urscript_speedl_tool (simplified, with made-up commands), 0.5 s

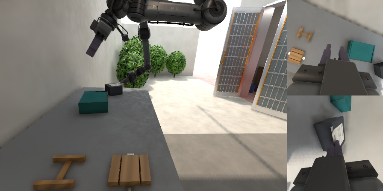R -172 276 1140, -74 42 -53, -34 -91 -25, 3. L -213 19 570, -51 85 -14, -28 0 96, 26. Base. Camera 362, 1 32 95, 100 -5 0

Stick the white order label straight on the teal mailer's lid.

right: speedl(in_tool([0.000, 0.000, 0.000, 0.00, 0.00, 0.00]), a=5)
right: rq_move(254)
left: speedl(in_tool([0.000, 0.000, 0.000, 0.00, 0.00, 0.00]), a=5)
left: rq_move(184)
set_base([0.000, 0.000, 0.000])
